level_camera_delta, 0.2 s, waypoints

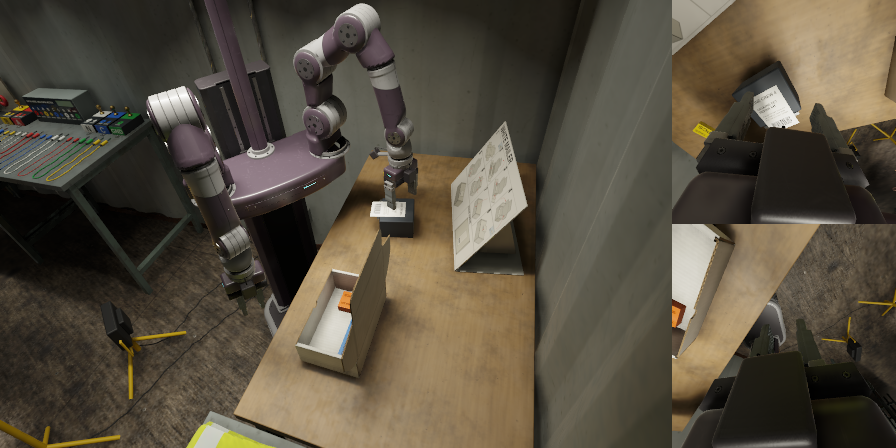R -315 779 573, -7 100 -4, -89 -8 -45, 34. L 105 758 915, 2 100 -2, -76 0 -65, 82. Base. Camera 928, -9 67 73, 99 13 0

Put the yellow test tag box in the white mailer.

R499500500 L508520589501470501500 B500501500
